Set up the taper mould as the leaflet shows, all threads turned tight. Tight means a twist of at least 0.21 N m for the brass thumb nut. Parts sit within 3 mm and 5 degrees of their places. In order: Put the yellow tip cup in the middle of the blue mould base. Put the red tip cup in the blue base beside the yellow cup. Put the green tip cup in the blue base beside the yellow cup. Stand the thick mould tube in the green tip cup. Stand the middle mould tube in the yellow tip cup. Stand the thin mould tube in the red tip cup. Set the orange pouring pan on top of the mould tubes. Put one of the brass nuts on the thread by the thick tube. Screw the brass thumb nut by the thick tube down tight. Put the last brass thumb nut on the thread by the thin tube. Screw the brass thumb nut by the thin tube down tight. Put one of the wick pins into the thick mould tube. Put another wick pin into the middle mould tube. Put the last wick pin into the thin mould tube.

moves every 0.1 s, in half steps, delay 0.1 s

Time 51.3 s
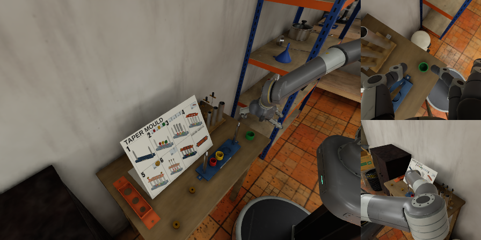C544 R593671427509587548598501481058t500455676i530624657m500536678r470622659e673576425

R506582489514482486500t500501500m500500499e437544528
R504572490510488489500t500503499i500498502m500494499r500502498e451546526
R501554494505494495500t500502500i500501499m500501500r500504496e467538517
R500528498502498498500t500502500e483520507
R500508500
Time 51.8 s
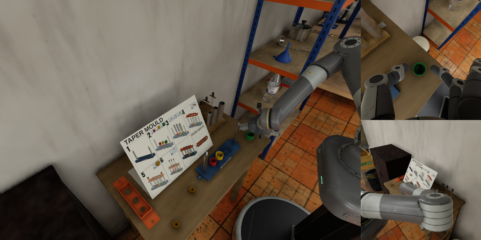C544 R594688426510581558599493492053t500459676i530623659m500535677r470620661e662586431

R500500500i500502498
hold
R500502500t500504500m500497500r500504496
R500516500t500503500i500501499r500503497
R498532500i500502498r500504496e493528507
R498536500t500502500i500502498m500497500r500504497e491536507
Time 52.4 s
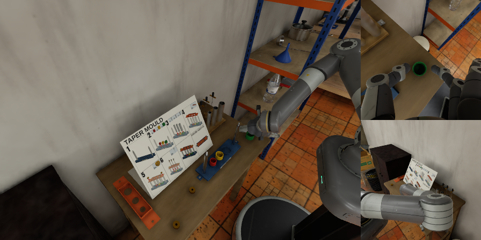C544 R594691426510581558599493492050t500462676i530622659m500535678r470620661e661589431

R500534500t500504499i500499501m500494499r500501499e493532505
R502526498t500502500i500503497m500498500r500504497
R500516500t500500501i500504496m500502500
Rt500499501m500503501
Rt500499500i500505496
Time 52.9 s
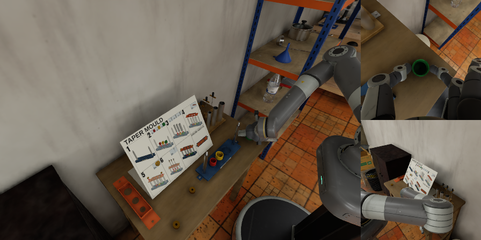C544 R594698426510581558599493492046t500464676i530621660m500533677r470624658e659594432

hold
Ri500503497
R500500500t500505500m500496500
R500502500m500495500
Rt500505500m500495500
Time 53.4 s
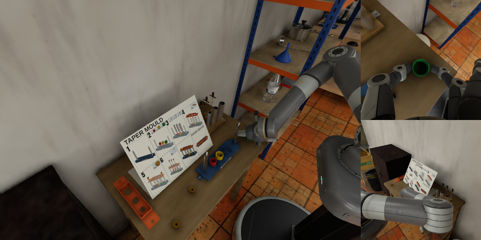C544 R594698426510581558599493492044t500465676i530625657m500533678r470623658e660594432

Rt500505500m500495500
R500498500t500502499i500499501m500497499
R500486498t500503499i500493506m500494498r500498502
R503474494500502500500r500495504e499482496
R510474473500508500500t500505499i500492506m500493498r500494505
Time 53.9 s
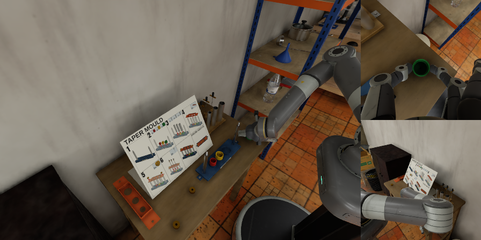C544 R594696425510581558599494492039t500467676i530621660m500530678r470622659e660592432

R514480450500514500500i500492506r500494504
R504486428500518500500i500492506m500494499r500494505e411466502
R490488415500522498500i500492505r500494505e378470500
R462490421500522498500i500493504r500494504e354474488
R436488433500520498500t500504499i500495503r500499500e356476478
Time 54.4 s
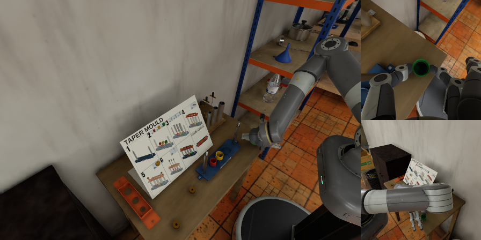C544 R595692409518581556597494477039t500468676i530609668m500530678r470613667e635583431

R419486452498520498500e377482472
R408486469498518500500m500493498r500498501e398488469
R403488484500516500500r500494503e417498474
R402490494500514500500e431506477
R406494503498512500500e441506476
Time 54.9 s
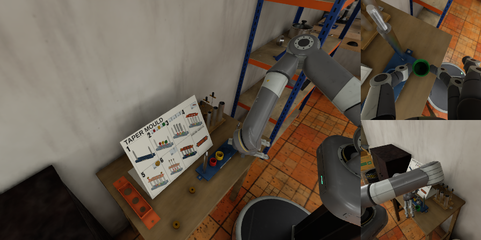C544 R571688399528580552592493461039t500468676i530606671m500530678r470607669e607581424

R416500506500512502500e451508480
R444514507500510502500e465520488
R471526505e480528497
R491520503500502502500
R500508500
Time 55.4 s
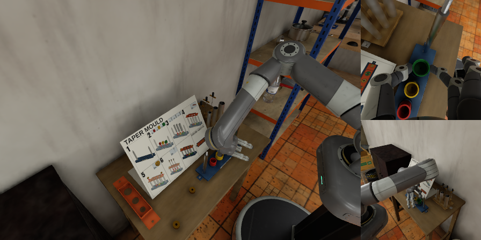C544 R555691400533581549588493453039t500468676i530606671m500530678r470605670e598586420

hold
hold
R500502502502498500500
hold
R500504500502500500500
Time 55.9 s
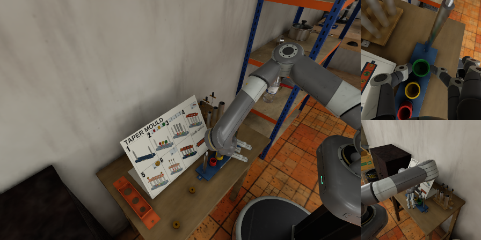C544 R555692400532580550588494453039t500468676i530606671m500530678r470605670e598586420

R500504500
R498508500
R498510500
R500510500
R500508500
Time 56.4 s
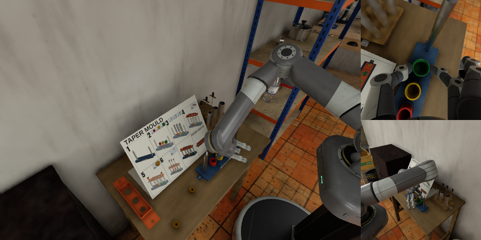C544 R555694400532580550588494453039t500468676i530606671m500530678r470605670e597587420

R500508500
R500506500
hold
hold
Rt500503499m500495499r500500501
R502498500t500501500m500498500r500500501
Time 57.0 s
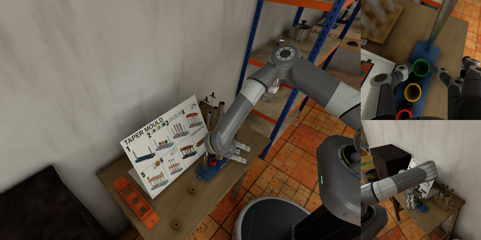C544 R555695400532580550588494453039t500468676i530606671m500530678r470606670e597588420

Rt500499500m500501500r500499500
Rt500498500m500502500r500499500
Rt500496500m500503500
Rm500503500
Rt500497500i500505497r500506496
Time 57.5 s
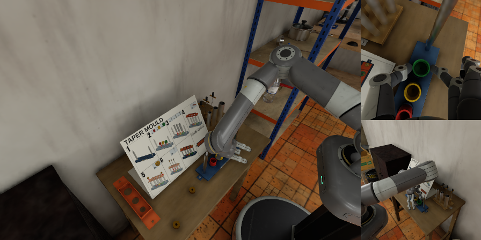C544 R555695400532580550588494453046t500465676i530606671m500534678r470605671e597588420

Ri500512492r500512492e495494495
Ri500514490r500512492e483468481
Ri500512491r500510493e473446469
R500500500i500508494r500508494e465424456
Ri500505496r500507495e451400437
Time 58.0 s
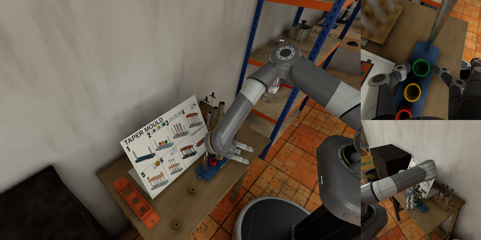C544 R556696400533580550588494453048t500463676i530621660m500535678r470619662e596587419

Re464424446
Re473448455
Re475450453
Re474452449
Re474458449
